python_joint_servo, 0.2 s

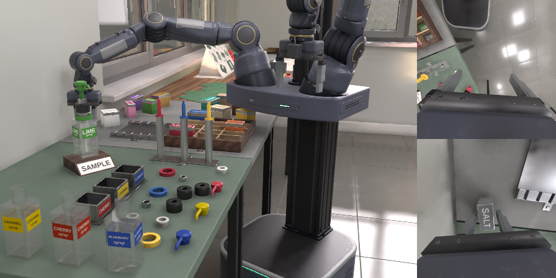R joints 44 69 37 43 -55 70 -50, 577 -514 53, 0 0 -100, -61 80 0, 45. L joints -4 16 -2 109 -23 58 15, 409 237 260, 0 0 -100, 0 100 0, 110. Torso joints 530. Base. Camera 1537 862 495, -73 -62 -29, -64 77 0
right.servo_j([0.762, 1.198, 0.644, 0.752, -0.965, 1.225, -0.874])
right.gripper.move(0.045)
left.servo_j([-0.074, 0.275, -0.037, 1.908, -0.404, 1.010, 0.263])
left.gripper.move(0.110)
torso.move(0.530)
base.move(0.000, 0.000, 0.000)

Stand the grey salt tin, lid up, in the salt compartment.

right.servo_j([0.761, 1.200, 0.644, 0.748, -0.965, 1.227, -0.875])
right.gripper.move(0.027)
